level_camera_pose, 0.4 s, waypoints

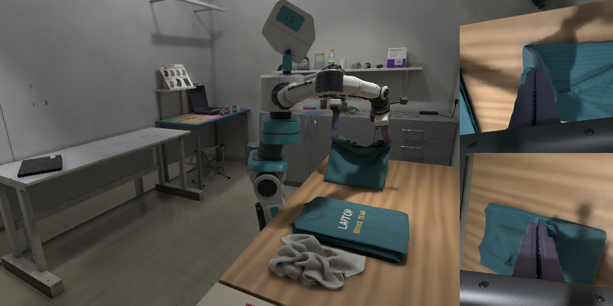R 688 336 1274, 41 85 33, -40 49 -77, 3. L 496 335 1404, -12 97 -21, 49 24 84, 2. Base. Camera 554, -1 28 96, 100 4 0
R672584568541585533460549423003 L624584601488597479549524584002 B500500500

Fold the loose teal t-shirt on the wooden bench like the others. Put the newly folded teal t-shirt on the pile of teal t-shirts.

R668584562542585531457549425000 L622584597487597480553524581000 B500500527
